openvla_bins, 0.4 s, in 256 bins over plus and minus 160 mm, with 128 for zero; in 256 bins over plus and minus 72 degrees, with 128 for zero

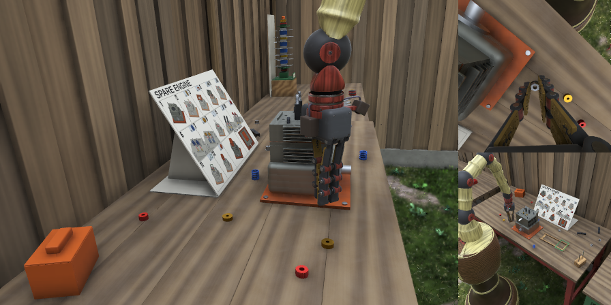R 194 80 706, 7 94 33, 38 28 -88, 15. Base. Camera 381, -7 -94 -33

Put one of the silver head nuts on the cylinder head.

125 47 111 124 74 109 16 128 128 128
